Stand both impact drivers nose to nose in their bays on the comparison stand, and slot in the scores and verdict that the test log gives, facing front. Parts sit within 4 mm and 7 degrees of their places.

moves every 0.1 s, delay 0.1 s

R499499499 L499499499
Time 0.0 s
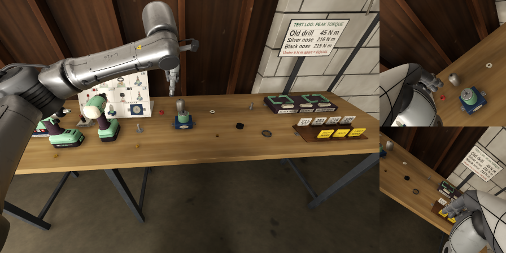C541 R649539290500600500496500600104t509490633i525612635m507613635r489613631e578464286 L485561382500600500504500400104t509510633i525388635m506387635r489387631e407539323

R499498500
R502495503500503499500
R506489509500507497500e491510518
R510483518499511495500e487518530
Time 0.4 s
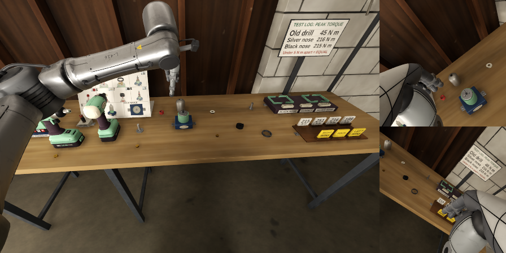C540 R650538291501600500499500600104t509490633i525612635m507613635r489613631e578464287 L485561382500600500504500400104t509510633i525388635m506387635r489387631e407539323

R512479529499514493500e482526539
R512476541500516492500e479533545
R509475552502515491500e476543550
R504477565503513490500e475552552 L499499498
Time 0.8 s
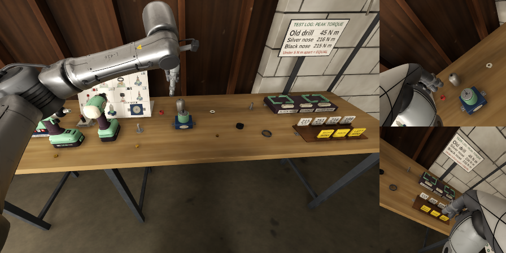C541 R656529305510599498519500598104t509490633i525612635m507613635r489613631e571474301 L485561382500600500504500400104t509510633i525388635m506387635r489387631e407539323

R497484576504511490500e474562551
R488494585504507492500e474568547
R479507589504504495500e476573541
R471520588503501497500e478574534
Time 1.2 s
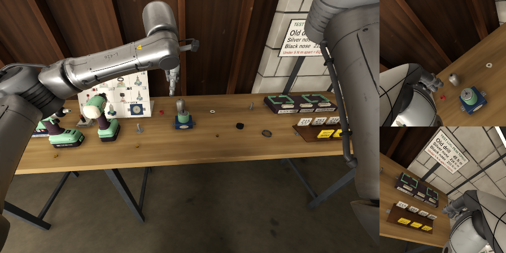C541 R654524337521598499532494595104t509490633i525612635m507613635r489613631e561497321 L485561382500600500504500400104t509510633i525388635m506387635r489387631e407539322

R466532582502498500500e480572526
R464538571502497502500e483565518
R466539556501497503500e487556512
R472534540500497504500e491544507
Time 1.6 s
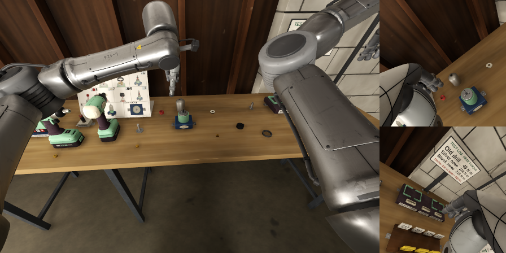C541 R641538370521598501530493595104t509490633i525612635m507613635r489613631e554524331 L485561382500600500504500400104t509510633i525388635m506387635r489387631e407538322

R480525525e495529504
R490512511501499502500e496515501
R496503502
hold
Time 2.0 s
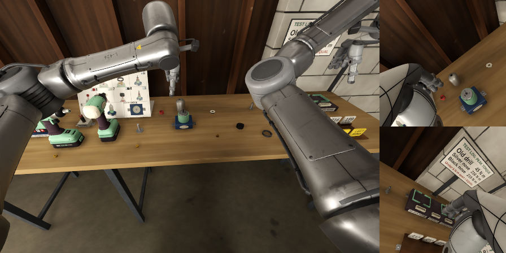C541 R634547379517598501528494596104t509490633i525612635m507613635r489613631e550537333 L485561381500600500504500400104t509510633i525388635m506387635r489387631e407538322

hold
hold
hold
hold
R499497498
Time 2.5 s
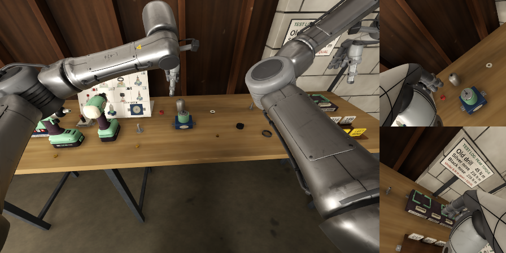C541 R634547379517599501528494596104t509490633i525612635m507613635r489613631e550537333 L485561382500600500504500400104t509510633i525388635m506387635r489387631e407538322

R499497497
hold
hold
R499499499
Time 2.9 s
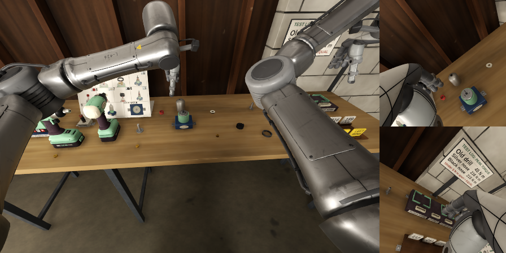C541 R634546379517598501528494596104t509490633i525612635m507613635r489613631e550537333 L485561382500600500504500400104t509510633i525388635m506387635r489387631e407538322

hold
R500499499
R502497499502499499500e505504501
R505496500504498499500e507507501
R509494501506497499500e511509501
R512492503507496498500e515512501
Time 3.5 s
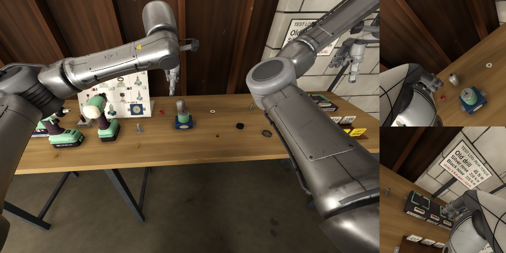C541 R635546380518598504527491596104t509490633i525612635m507613635r489613631e552538333 L485561382500600500504500400104t509510633i525388635m506387635r489387631e407538322

R514490503509495497500e519515501
R515486504511494496500e523516501
R516482505512492495500e526517500 Le502501501
R515479505513489492500e529519499
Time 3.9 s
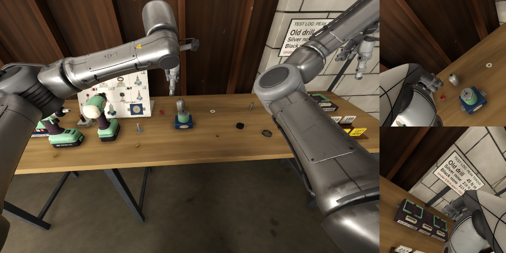C541 R640541382521596517519479596104t509490633i525612635m507613635r489613631e559543334 L485561382500600500504500400104t509510633i525388635m506387635r489387631e407538322

R512477505513487490500e532522497 Le502504501
R508474505513485488500e535525495
R503471505512482485500e537524493
R495472505511479483500e538524491
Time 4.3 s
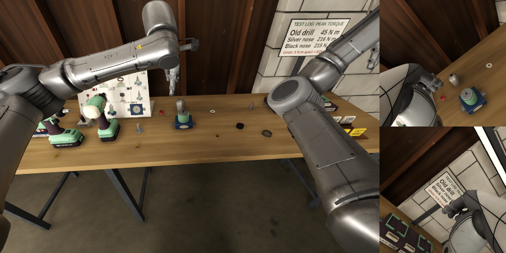C541 R646532386529588537499461592104t509490633i525612635m507613635r489613631e572551333 L485561382500600500504500400104t509510633i525388635m506387635r489387631e407539322

R486471506509477482500e537523489
R476470506507476481500e539521486
R466473506505474481500e540517484
R455478506503472482500e540514482
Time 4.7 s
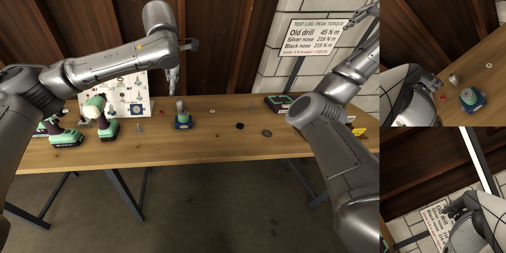C541 R641520390536574557461457581104t509490633i525612635m507613635r489613631e588559329 L485561382500600500504500400104t509510633i525388635m506387635r489387631e407539322

R446485506500472484500e539510481
R439494505497472487500e538505480
R435505502493472490500e536500480
R435517498488473493500e534497479
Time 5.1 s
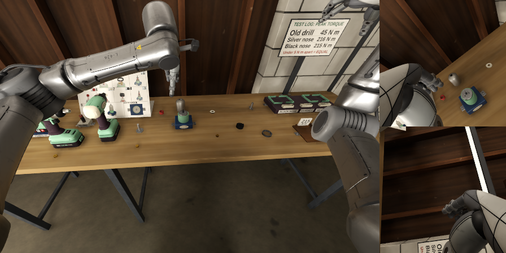C541 R620514393529567569425471559104t509490633i525612635m507613635r489613631e604563321 L485561382500600500504500400104t509510633i525388635m506387635r489387631e407539322

R439530493484476496500e533494479
R445540487480479498500e531493478
R453548481477481500500e528494478
R461551476476484501500e524494480
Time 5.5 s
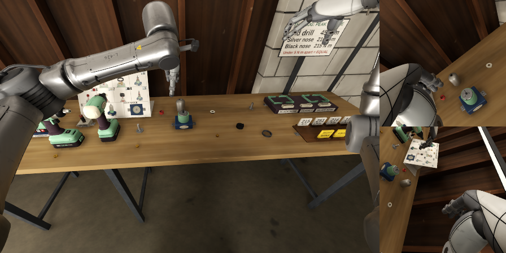C541 R595526391514579560407490535104t509490633i525612635m507613635r489613631e618561312 L485561382500600500504500400104t509510633i525388635m506387635r489387631e407539322

R469551472475487502500e521495481
R477547470476490502500e518494483
R483541470477493503500e515494485
R487535472479495503500e512495487
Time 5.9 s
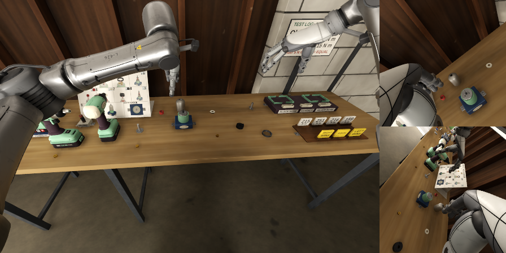C541 R582548379505595531402499519104t509490633i525612635m507613635r489613631e628559304 L485561382500600500504500400104t509510633i525388635m506387635r489387631e407539322

R490529474482496503500e509497490
R493521478485498502500e506498493
R495514484489499502500e503497497
R497508490493499501500e501498499
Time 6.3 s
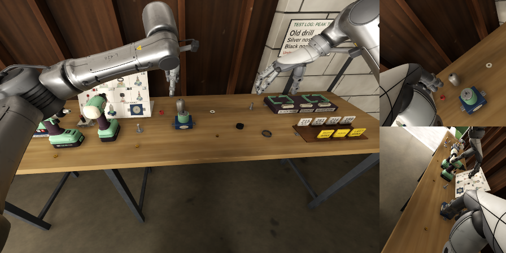C541 R578561368501600506401500514104t509490633i525612635m507613635r489613631e633557298 L485561382500600500504500400104t509510633i525388635m506387635r489387631e407539322

R498503495
hold
hold
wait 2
B502503500
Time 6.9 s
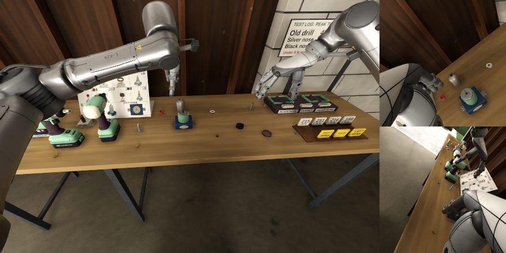C541 R577563366500600500401500513104t509490633i525612635m507613635r489613631e633556297 L485561382500600500504500400104t509510633i525388635m506387635r489387631e407539322

B505511501
B509521501
B513530502
L493500500 B517539502
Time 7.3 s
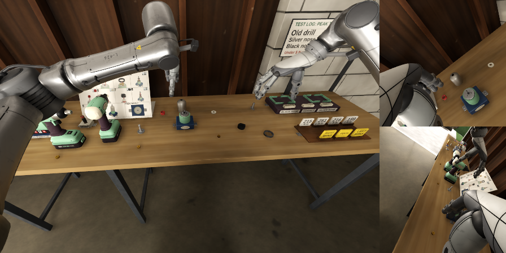C540 R577564366500600500401500513104t509490633i525612635m507613635r489613631e631556298 L484561382499600500504500400104t509510633i525388635m506387635r489387631e405539323

R496499499500500500500 B521546503
B524553503
B526558503
B528562503
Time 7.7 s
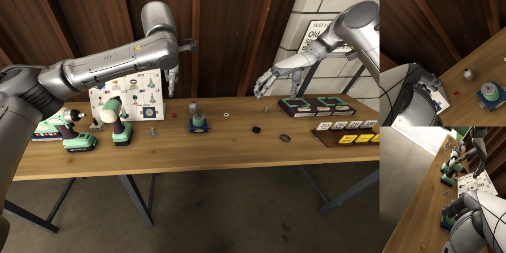C541 R577563366500600500401500513104t509490633i525612635m507613635r489613631e633556298 L484561382500600500504500400104t509510633i525388635m506387635r489387631e406539323

B529564504
B529565504
B529565504
B528564503
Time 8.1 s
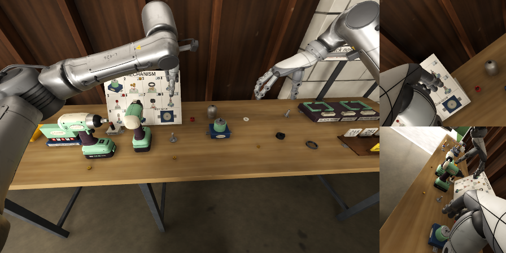C541 R577564366500600500401500513104t509490633i525612635m507613635r489613631e633556297 L485561382500600500504500400104t509510633i525388635m506387635r489387631e407539322

B527561503
B525556503
B522549504
B519542503
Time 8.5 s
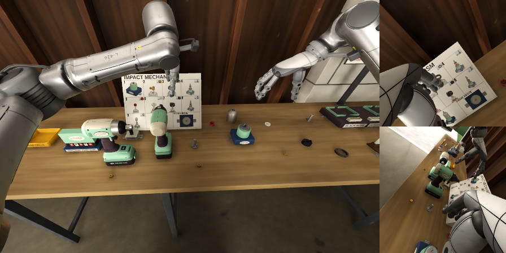C541 R578563365500600500401500513104t509490633i525612635m507613635r489613631e634556297 L485561382500600500504500400104t509510633i525388635m506387635r489387631e408539322

B516535502
B512526501
B507516501
B503507501
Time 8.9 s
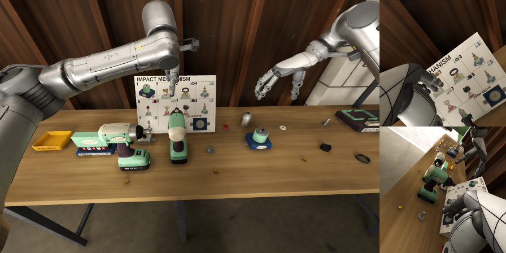C541 R578563365500600500401500513104t509490633i525612635m507613635r489613631e635556297 L485561381500600500504500400104t509510633i525388635m506387635r489387631e408539322

hold
hold
hold
hold
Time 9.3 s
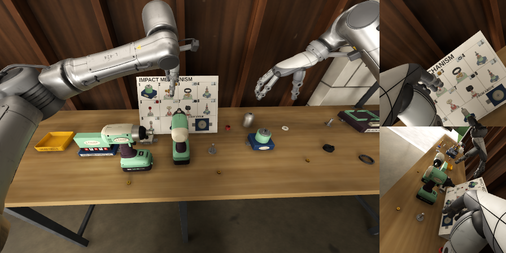C541 R578563365500600500401500513104t509490633i525612635m507613635r489613631e634556297 L485561382500600500504500400104t509510633i525388635m506387635r489387631e407539323

hold
hold
hold
hold
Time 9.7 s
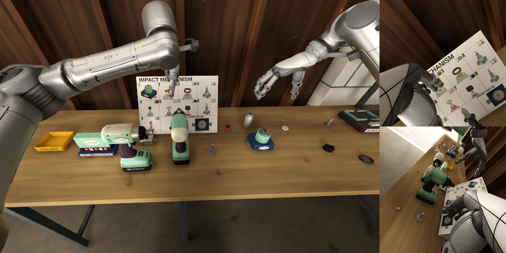C541 R577564366500600500401500513104t509490633i525612635m507613635r489613631e634556297 L485561382500600500504500400104t509510633i525388635m506387635r489387631e407539322

hold
hold
L495500497500505500500t500497501i500503501m500503500r500504500
L492500494500512500500t501495501i500505501m500505500r500505500
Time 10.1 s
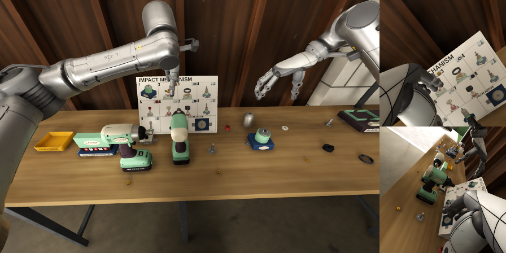C541 R577564366500600500401500513104t509490633i525612635m507613635r489613631e633556297 L485561382500600500504500400104t509510633i525388635m506387635r489387631e407539322

L487501490500522500500m500505500r500505500
L484502486500531499500t501496500i500503500m500505500r500505500
L480503484500536499500t501497499i500503499m500505500r500505500
L479503483500539499500t501497500
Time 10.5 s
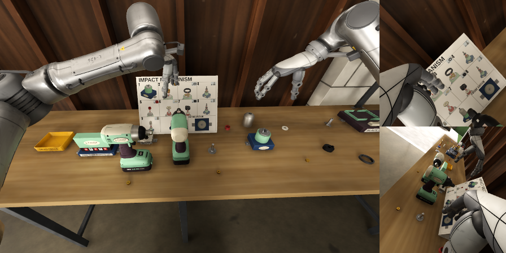C541 R577564366500600500401500513104t509490633i525612635m507613635r489613631e633556297 L481562378499600500476500403095t510504634i525393636m506393635r489393631e397542318

L479503483500540500500t499500500i500499500m500501500
L479503483499540500500t500492501i500504501m500503500
L479503483499540499500t500499500i500503500m500501500
L479503483499540499500
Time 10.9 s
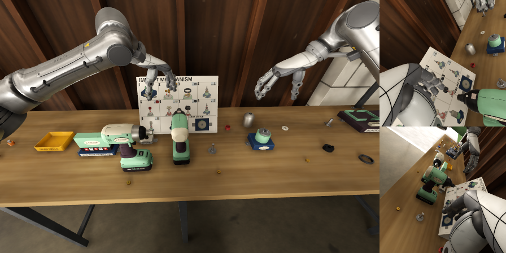C541 R578563366500600500401500513104t509490633i525612635m507613635r489613631e634556297 L473564372499600500428499431088t510500634i525396636m506397635r489396631e385546311

L479504484499540499500m500499500
L479503483499540500500i500499500
L479503483499540500500
L480503483499540500500
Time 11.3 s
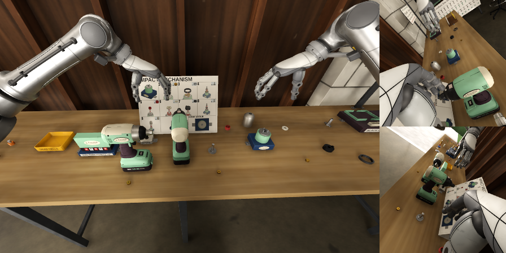C541 R578564366500600500401500513104t509490633i525612635m507613635r489613631e634556297 L465566366500600500402500480087t510501634i525398635m506397635r489396631e381549308

L480503483499540500500
L480503483499541500500
L480504483499541501500e511491509
Re498501503 L480504483499541501500e506474505
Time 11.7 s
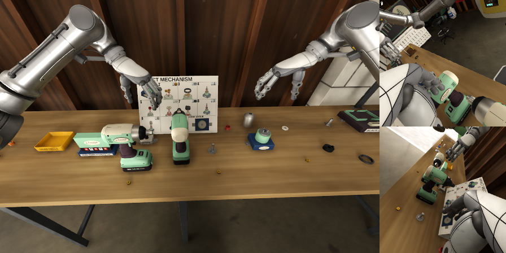C541 R578564366500600500401500513104t509490633i525612635m507613635r489613631e634556297 L456567359500600501407500536087t510501634i525397636m506397635r489396631e384551310

L479502483499540501500e504465501
L479502482499540500500e505463501
L479503483500540501500e507463501
L480503484500539501500e507464499
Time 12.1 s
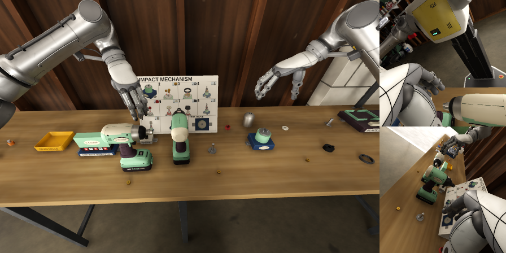C541 R578563366500600500401500513104t509490633i525612635m507613635r489613631e634556297 L448569353501600500441500581087t510501634i525397636m506397635r489396631e384539310

L483507485499534501500e507474500
L486511488499527501500e505485500
L490513492499517501500e503493500
L495511495500508500500e503498502
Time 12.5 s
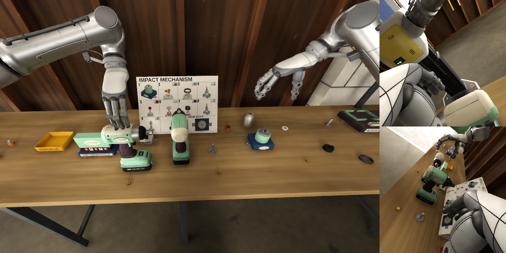C541 R578564366500600500401500513104t509490633i525612635m507613635r489613631e634556297 L442573347500600500485500599087t510501634i525397636m506397635r489396631e385528309

L498506497500503500500
L499502498
hold
hold
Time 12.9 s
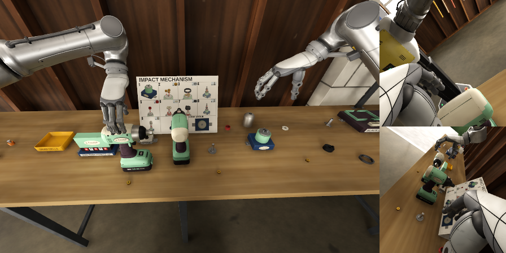C541 R578563366500600500401500513104t509490633i525612635m507613635r489613631e634556297 L440576346500600500493500600087t510501634i525397636m506397635r489396631e385527308

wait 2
L498498498
hold
L499499498
hold
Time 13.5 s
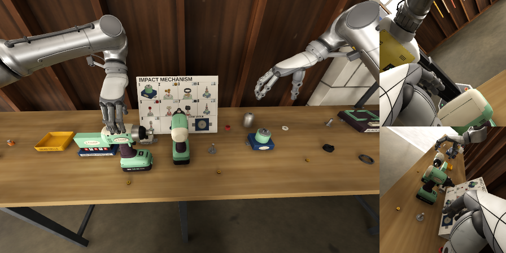C541 R578563366500600500401500513104t509490633i525612635m507613635r489613631e634556297 L440575346500600500493500600087t510501634i525397636m506397635r489396631e385527308

hold
Rt500503501i500497501m500496500r500497500 L500503498t500497500i500503500m500504500r500504500
Rt501505501i500495501m500495500r500495500 L501508498t501496500i500505500m500505500r500505500e503499502
Ri500496500m500495500r500495500 L501516498m500505500r500505500e504497502
Rt501504500i500497500m500495500r500495500 L501521498t501496500i500505500m500505500r500505500e503502503
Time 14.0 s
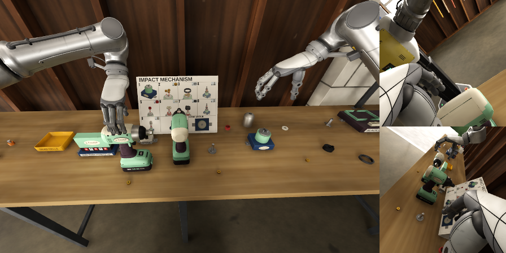C541 R578564366500600500401500513100t509493634i525609636m506609635r489610631e634556297 L441577346500600500493500600081t511498634i525400635m506401635r489400631e385527308

Rt501503500i500497500m500495500r500495500 L501525498t501496500i500505500m500505500r500505500
Rt501503500i500496500 L500525498t501496500i500505500m500505500r500505500
Rt500503500i500498500m500499500 L499520498t501496500i500505500m500505500r500505500
Rt500516501i500492501m500495500 L499512499t501496500i500505500m500505500r500505500
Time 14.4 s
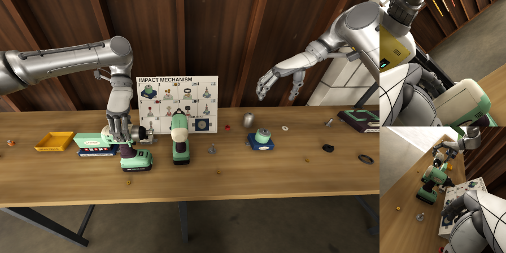C541 R578564366500600500401500513089t510498634i525604636m506603635r489604631e634557297 L441587346500600500493500600070t511493634i525406635m506407635r489406631e385530309

Rt500501500i500499500m500499500 L499505499t501496500i500505500m500505500r500505500
Rt500508500i500495500m500497500 Lt501496500i500505500m500505500r500505500
Rt499493499i500503499m500502500 Lt501495500i500505500m500505500r500505500
Lt501495500i500499500m500499500r500505500
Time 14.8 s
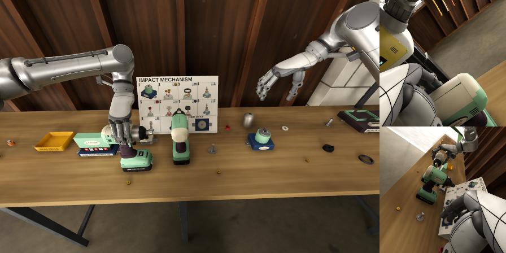C541 R578564366500600500401500513079t511505635i525599636m506601635r489604631e634556297 L441591346500600500493500600060t512488634i525412636m506412635r489413631e385532309

Lt500493500i500503500m500502500r500501500
Lt501478497i499512498m500507498r500503500
Ri500501500 Lt503464492i499521496m500512497r500505499
Lt503461490i498523496m500513497r500507499
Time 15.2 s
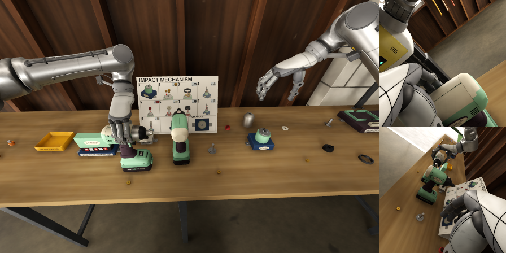C541 R578564366500600500401500513086t510500634i525602635m506602635r489604631e634557297 L441591346500600500493500600056t513485634i525413635m506413635r489413631e385532309

L499499498t503460489i498525495m500515497
Lt503460489
R496499498 Lt503460489
R489500498 Lt503460489
R475501497500498500500 Lt503460489
R460502496500497500500 Lt503460489
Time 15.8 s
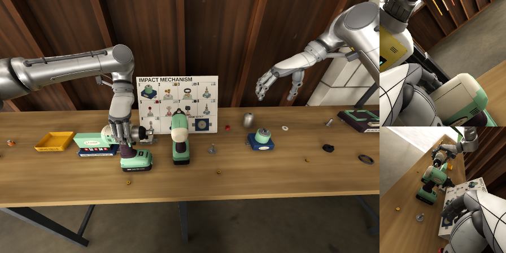C541 R576564366500600500401500513086t510500634i525603635m506602635r489604631e633557298 L441591346500600500493500600055t513485634i525414635m507414635r489414631e385532309

R446503495500496500500 L499499499t503459489
R438503495500496500500 L499498499t503459489
R434504494500496500500 L499493499t503459489
R434504494501496501500 L499487499t503459489
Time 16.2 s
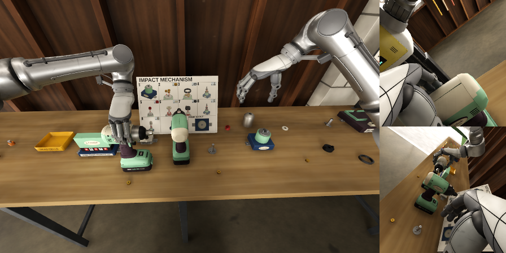C541 R556565364500600499400501508087t510500634i525603635m506602635r489604631e626559306 L441591346500600500493500600055t513485634i525414635m507414635r489414631e385532309

R435504493501496501500 L500475499t503459489
R436503492501496501500 L501462498t503459488i499523495e506479499
R436503492501495501500 L500447497t503459488e509465497
R436503493500495501500 L497442497t503459488e508465495
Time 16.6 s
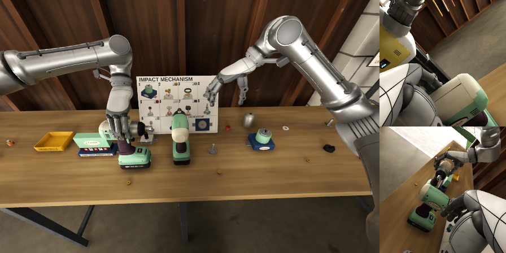C541 R530567362501600500400501502087t510500634i525603635m506602635r489604631e612561316 L441584345500600500493500600055t513486634i525415635m507414636r489414631e386528307

R436503494500496501500 L488448499t503459488e504471493
R437505494501496501500 L477460502t503459488e501475491
R445509495501497501500 L464471505t503459489e499473487
R457513496501497501500 L458480506t503459488e500471486
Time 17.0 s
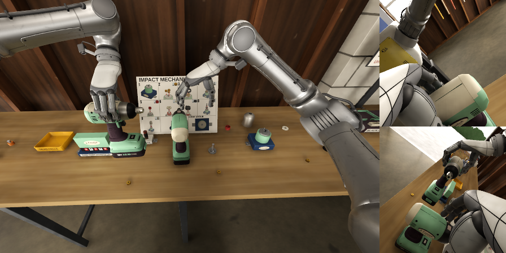C541 R503569360501600500400501495087t510500634i525603635m506602635r489604631e593561326 L436565346500600500493500600055t513485634i525415635m507414636r489414631e386515304

R475513496 L465487504t503459488e502476489
R490511497 L478490502t503459488e505484495
R500506498 L492492500t503459488e506492500
Lt503459488e505498503
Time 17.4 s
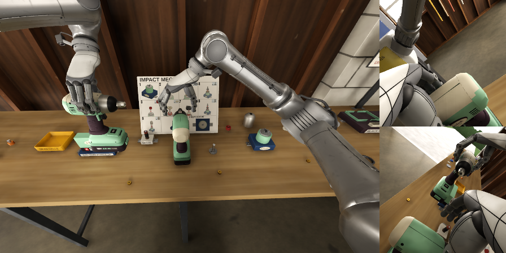C541 R491575359500600500400500493087t510500634i525603635m506602635r489604631e586564329 L422561348501600499493501600055t513485634i526415635m507414636r489414631e386505298

R502499499500500500500 Lt503459488
Lt503459488
Lt503459488
Lt503459488
